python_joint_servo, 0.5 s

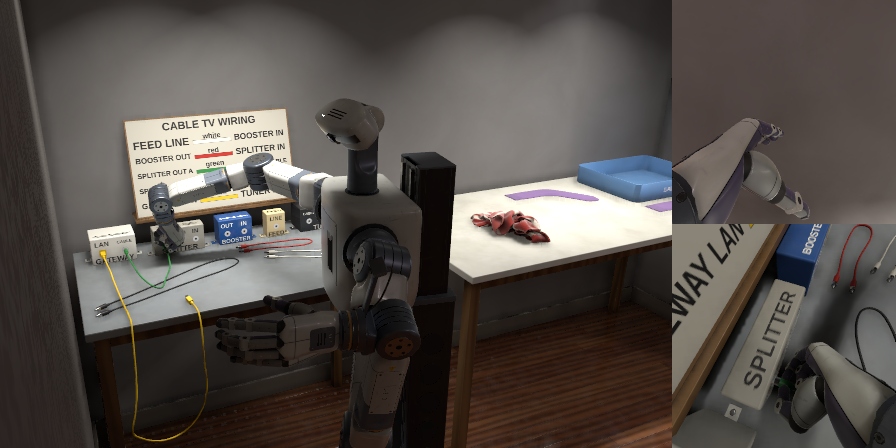R joints 92 67 -108 66 -105 81 6, 545 -657 33, 53 -34 -78, -85 -16 -50, 0, tips 17 37 106, 18 59 108, 7 45 63, -10 43 56, -22 42 51. L joints 19 36 71 124 78 -90 69, 371 500 386, 75 -66 1, -66 -75 -9, 96, tips 15 12 123, 21 -106 124, 4 -106 125, -13 -107 122, -28 -104 102. Torso joints 588. Base. Camera 440 1343 849, -22 -91 -36, -97 24 0
right.servo_j([1.606, 1.168, -1.879, 1.155, -1.830, 1.421, 0.108])
right.gripper.move(0.000)
right.move_thumb(0.017, 0.037, 0.106)
right.move_index(0.018, 0.059, 0.108)
right.move_middle(0.007, 0.045, 0.063)
right.move_ring(-0.010, 0.043, 0.056)
right.move_little(-0.022, 0.042, 0.051)
left.servo_j([0.334, 0.621, 1.231, 2.172, 1.366, -1.572, 1.198])
left.gripper.move(0.096)
left.move_thumb(0.015, 0.012, 0.123)
left.move_index(0.021, -0.106, 0.124)
left.move_middle(0.004, -0.106, 0.125)
left.move_ring(-0.013, -0.107, 0.122)
left.move_little(-0.028, -0.104, 0.102)
torso.move(0.588)
base.move(0.000, 0.000, 0.000)

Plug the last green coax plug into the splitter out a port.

right.servo_j([1.608, 1.169, -1.879, 1.166, -1.831, 1.424, 0.115])
right.gripper.move(0.012)
right.move_thumb(0.018, 0.028, 0.106)
right.move_index(0.018, 0.068, 0.108)
right.move_middle(0.007, 0.044, 0.068)
right.move_ring(-0.010, 0.041, 0.058)
right.move_little(-0.022, 0.041, 0.053)
